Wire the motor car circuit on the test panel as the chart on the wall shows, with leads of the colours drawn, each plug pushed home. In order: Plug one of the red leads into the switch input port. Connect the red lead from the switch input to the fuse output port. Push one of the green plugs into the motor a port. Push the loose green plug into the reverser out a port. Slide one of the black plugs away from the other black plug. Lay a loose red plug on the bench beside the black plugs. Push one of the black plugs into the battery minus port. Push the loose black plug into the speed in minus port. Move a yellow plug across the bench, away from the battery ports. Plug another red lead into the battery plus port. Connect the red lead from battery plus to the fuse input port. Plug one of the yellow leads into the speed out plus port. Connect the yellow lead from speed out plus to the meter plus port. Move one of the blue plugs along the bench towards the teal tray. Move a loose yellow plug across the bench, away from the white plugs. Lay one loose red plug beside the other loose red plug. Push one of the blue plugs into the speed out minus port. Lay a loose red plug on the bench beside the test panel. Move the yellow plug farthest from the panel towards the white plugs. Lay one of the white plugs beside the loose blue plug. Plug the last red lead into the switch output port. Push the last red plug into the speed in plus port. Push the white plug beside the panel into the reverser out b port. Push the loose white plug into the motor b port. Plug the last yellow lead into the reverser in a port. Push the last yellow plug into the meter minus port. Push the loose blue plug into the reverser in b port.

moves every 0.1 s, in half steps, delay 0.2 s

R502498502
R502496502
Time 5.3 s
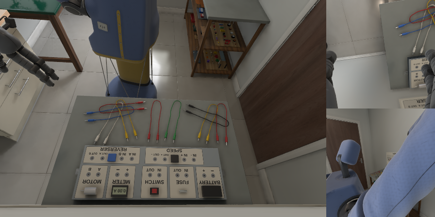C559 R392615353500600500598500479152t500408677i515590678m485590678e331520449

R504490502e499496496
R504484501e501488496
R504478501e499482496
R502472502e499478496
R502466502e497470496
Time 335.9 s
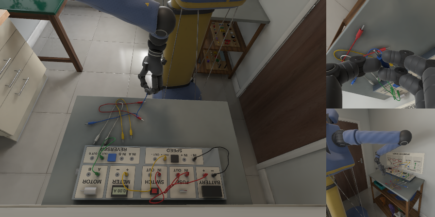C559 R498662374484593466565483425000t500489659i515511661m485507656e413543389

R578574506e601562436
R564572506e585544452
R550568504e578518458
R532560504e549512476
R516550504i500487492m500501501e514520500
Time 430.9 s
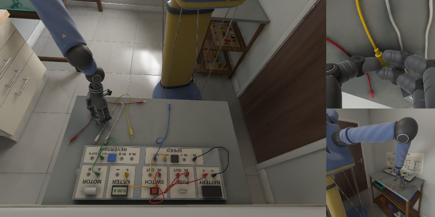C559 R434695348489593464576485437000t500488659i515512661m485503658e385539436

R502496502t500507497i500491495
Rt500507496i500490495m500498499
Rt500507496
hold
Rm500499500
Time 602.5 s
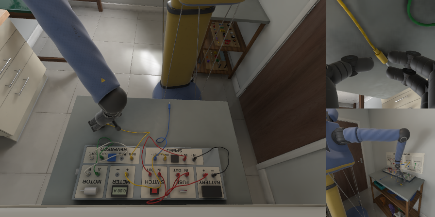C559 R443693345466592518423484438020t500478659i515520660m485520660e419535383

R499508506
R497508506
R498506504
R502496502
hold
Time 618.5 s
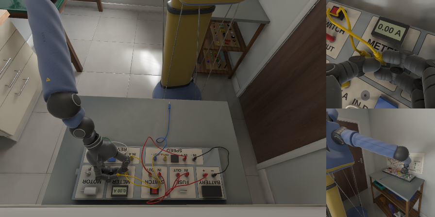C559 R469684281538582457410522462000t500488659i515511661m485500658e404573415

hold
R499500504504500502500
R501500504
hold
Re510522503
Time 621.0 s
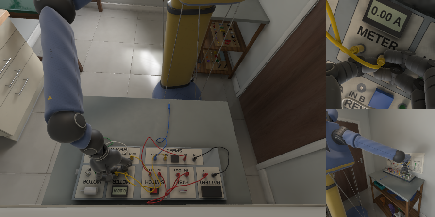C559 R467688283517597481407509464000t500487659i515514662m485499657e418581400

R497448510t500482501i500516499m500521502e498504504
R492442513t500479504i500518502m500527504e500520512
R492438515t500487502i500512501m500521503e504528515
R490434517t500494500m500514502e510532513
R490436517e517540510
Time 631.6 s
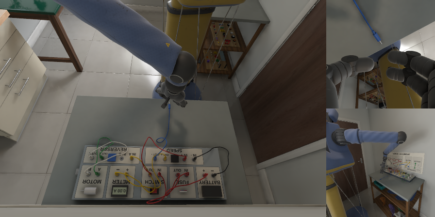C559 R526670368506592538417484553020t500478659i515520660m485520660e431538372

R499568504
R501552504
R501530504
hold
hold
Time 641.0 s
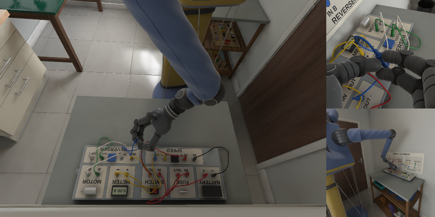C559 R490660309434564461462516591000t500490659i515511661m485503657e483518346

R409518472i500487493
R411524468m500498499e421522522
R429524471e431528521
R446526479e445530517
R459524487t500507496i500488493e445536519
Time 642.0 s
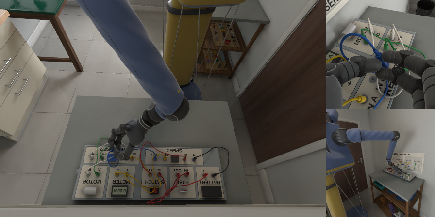C559 R464673303434564462463516592000t500490659i515511661m485503657e463528353

hold
hold
R502500502500498500500t500505497m500500501
R506506497502494498500t500506497i500490494m500499500e476518511
R513512490503490494500e457528521
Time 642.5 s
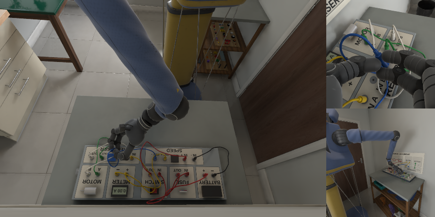C559 R464672302434564462463516591000t500489659i515511661m485504658e462527353

R516516486503484492500i500489493m500499499e446530525
R518520484503480492500t500508496i500488493m500498499e444534531
R521516480503486494500i500488492e455536524
R519516480501494496500t500509495i500487492m500497499e476542517
R518520486e489542509
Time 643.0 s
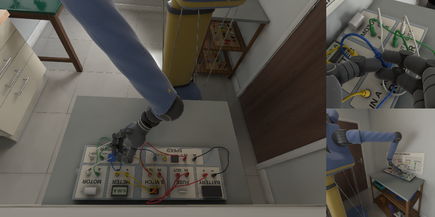C559 R467677300440568458455515588000t500489659i515511661m485503657e452533358

R514514486t500507496i500488493m500499499e495530505
R507512493500498500500t500506497i500489493e491528509
R498508498t500505497m500501500e487522510
R496506501t500504498i500490494m500501501e489516509
Rt500503499i500491495m500501501
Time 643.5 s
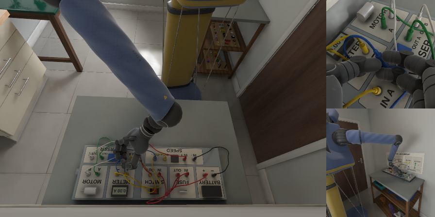C559 R471682294443570456452515586000t500490659i515511661m485502657e449542360

hold
Rt500504498i500490494
Rt500506497m500499500
Ri500489493
R502494502
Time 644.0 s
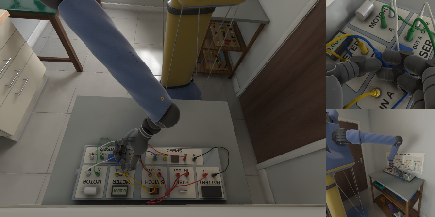C559 R470683294444570456451515586000t500489659i515511661m485503658e448544361

hold
hold
hold
R502498502
R502502502
R502504500
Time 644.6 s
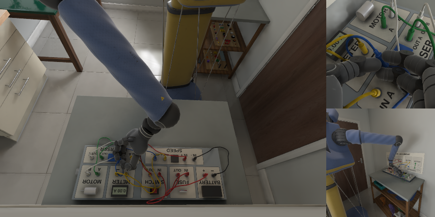C559 R470683294444570456451515586000t500490659i515511661m485503658e448543361

R502504500
R502502502
R501502504t500507495i500492496
R501502504
R500502502
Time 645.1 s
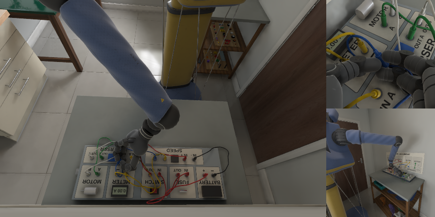C559 R470685293443570456451515586000t500490659i515511661m485503658e449544361

R502496502t500509494i500490495m500499499
Rm500498499
hold
hold
hold
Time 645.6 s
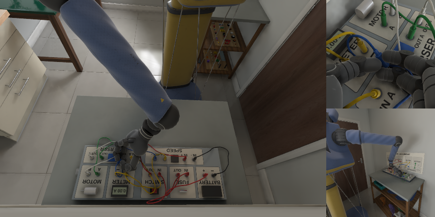C559 R470685293444570456451515586000t500490659i515511661m485503657e449545361

hold
Rm500499499
R500498502505500495500t500505497i500493497m500502501e478506513
R498498500510500485500e450508532
R496498501508500487500m500501501
R498498502503500494500t500507496i500492496m500499500
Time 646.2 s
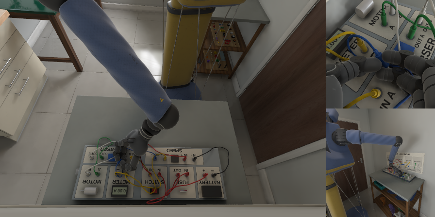C559 R470685293445571457451514586000t500490659i515511661m485503657e447545362

R502500500t500508495i500491496
R502502500t500509494i500490495m500498499
R502496502t500510494m500498499
Rt500510493i500489494m500497499
hold
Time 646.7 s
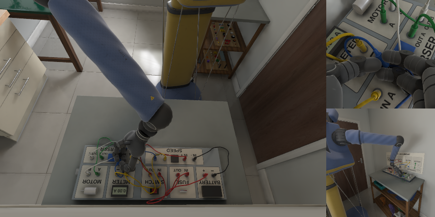C559 R470686293449576460452514587000t500490659i515511661m485503657e442545365

hold
hold
hold
hold
R500498502500500500500t500507495i500491496m500499500
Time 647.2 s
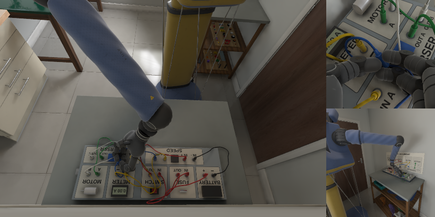C559 R470685293449576460452514587000t500490659i515511661m485502657e441545366

R500498500
R500500500t500508495
R500500500500500500500t500509494i500490495
Rt500510493i500489494m500498499
hold
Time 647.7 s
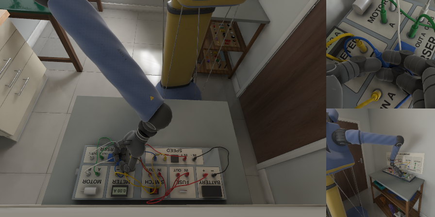C559 R470686293449576460452514587000t500490659i515511661m485502657e441545366

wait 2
R502500502
hold
R503500504501504496500
R503498506501508490500
R505496511500508488500
R504496513499508490500
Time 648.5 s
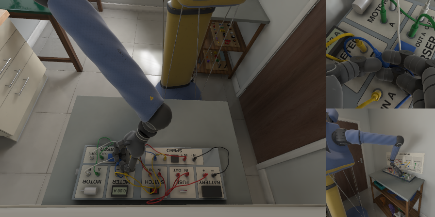C559 R470686293450577461454514588000t500490659i515511661m485502657e441545366

R506498515501508490500
R508500515502508488500
R508500517502508488500
R508500519502508488500
R510500519502508488500
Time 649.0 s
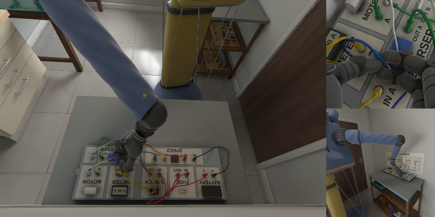C559 R470685294455582465462518591000t500489659i515510661m485502657e436544369

R510500517502508488500
R510502517504510488500
R510502517504508488500
R509502511501504492500
R505502507
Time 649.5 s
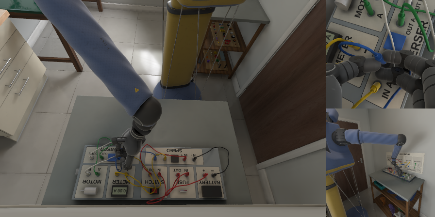C559 R471684297460586469470520593000t500489659i515511662m485502657e432543372

hold
hold
R503502506502500498500t500513492i500485492m500497498
R503504506t500518488i500481489m500493495
R503508506507500495500
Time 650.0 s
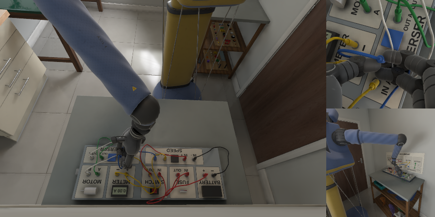C559 R472685298463588470473520594000t500489659i515512662m485502657e431543373

R503512506509498491500m500493496
R503512506512496487500t500518488
R503512506514494486500
R503516506516494484500
R503518508516494484500
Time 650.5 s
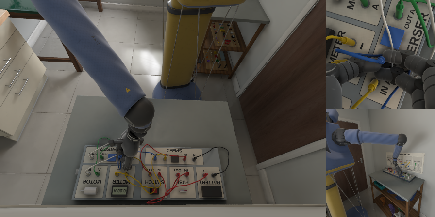C559 R472687298469592476473515595000t500489659i515512662m485500657e429543374

R503518508512496487500
R505518509507498491500
hold
hold
R505512511i500482491
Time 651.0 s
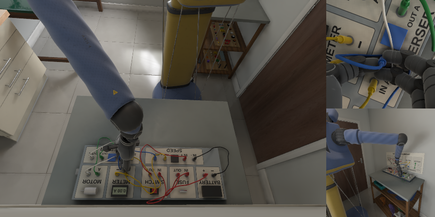C559 R472688298479596484471509595000t500489658i515512661m485500657e427543376

R505506511t500508494i500491495m500504500
R505500511t500489500i500509499m500518503
R505492511t500476502i500520500m500532505
R505476509t500476504i500520502m500529505
R503464506t500483502i500522502m500528503
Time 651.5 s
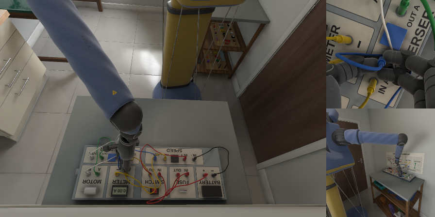C559 R472688298480597485470509595005t500484657i515515659m485509657e427543376

R507454505i500512501m500512501
R511448507t500498500i500504500m500503500e496476501
R515442512i500498500
R517438512
R516436514
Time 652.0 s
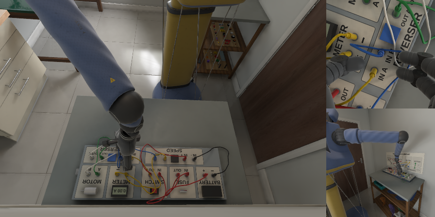C559 R474677300480597484470509595052t500463660i515538662m485537662e424539378

R517436512m500499500
R517440510
R513448510
R507468507
hold
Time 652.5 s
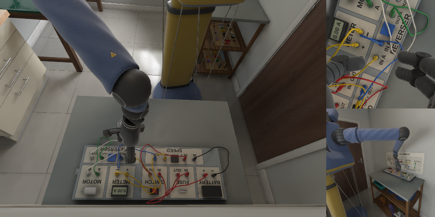C559 R477661303480597484470509595050t500463660i515536662m485536662e421532380

hold
hold
hold
hold
R501470504t500497505i500505507m500505507e496484501
R499444508t500496506
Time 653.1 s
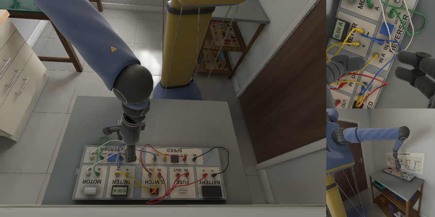C559 R478659303480597485470509595050t500463661i515536662m485536662e421530381

R492432529
R485432555
R476442576m500500501
R472452591
R472462593
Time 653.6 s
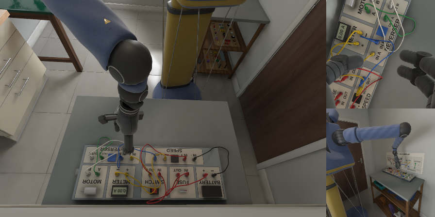C559 R476646309480597484470509595059t500459667i515541669m485541668e414524387

R472466589t500499501
R476470578e463478554
R481474566
R487480557e472490543
R488486547
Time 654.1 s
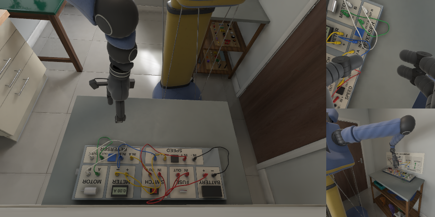C559 R468636330480597484470510595060t500458667i515541669m485541669e401521404

R493488525
hold
R502498502
hold
hold
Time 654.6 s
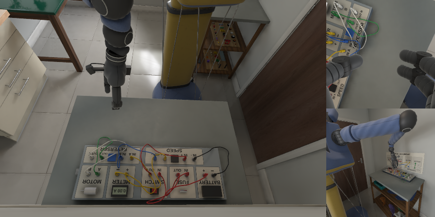C559 R465632341480597484470509595060t500458668i515541669m485541669e396520411

hold
hold
hold
hold
hold
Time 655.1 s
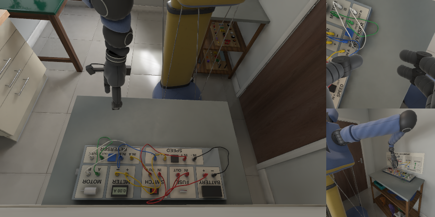C559 R464633341480597485470509595060t500458668i515541669m485541669e396520411

hold
hold
hold
hold
hold
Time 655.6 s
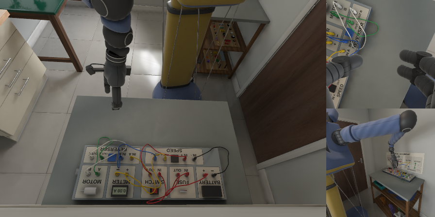C559 R464633341480597485470509595060t500458668i515541669m485541669e396520411

done
